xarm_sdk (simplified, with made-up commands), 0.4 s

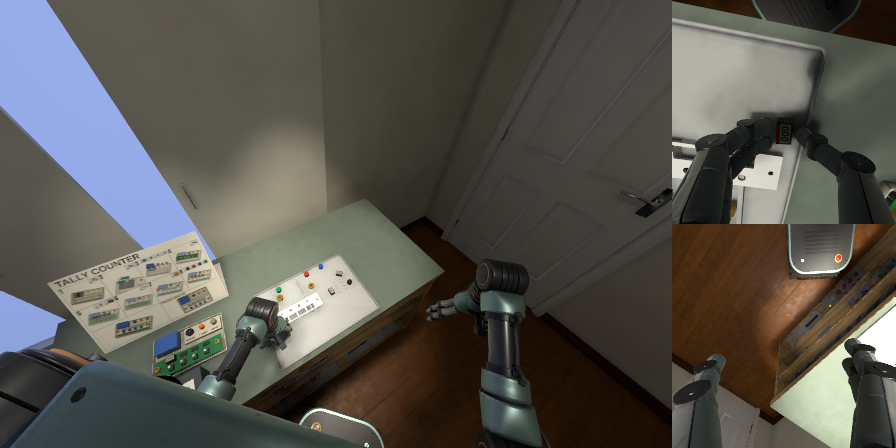R 452 -260 1014, 0 0 -100, 0 100 0, 126, tips 0 -75 146, 12 74 147, -12 74 147. L 334 281 810, 0 1 -100, -78 63 0, 24, tips 0 21 145, 12 -20 146, -12 -20 147. Base. Head 14 46. Camera 131 19 1664, 68 16 -72, 23 -97 0
right.set_servo_cartesian([452.1, -259.5, 1013.6, 180.0, 0.0, -180.0])
right.set_gripper_position(850)
right.move_thumb(0.0, -74.9, 145.6)
right.move_index(11.5, 73.7, 146.7)
right.move_middle(-11.5, 73.7, 146.7)
left.set_servo_cartesian([333.9, 280.9, 810.0, 179.8, 0.3, -128.8])
left.set_gripper_position(164)
left.move_thumb(0.0, 21.5, 145.5)
left.move_index(11.5, -20.0, 146.3)
left.move_middle(-11.5, -20.0, 146.6)
base.move(0.0, 0.0, 0.0)
head.move(13.6, 45.9)

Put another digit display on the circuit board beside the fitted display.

right.set_servo_cartesian([451.8, -259.3, 1013.7, 180.0, -0.1, -180.0])
left.set_servo_cartesian([338.2, 278.0, 807.7, 179.9, 0.3, -128.8])
left.set_gripper_position(165)
left.move_thumb(0.0, 21.9, 145.3)
left.move_index(11.5, -20.1, 146.2)
left.move_middle(-11.5, -20.1, 146.5)
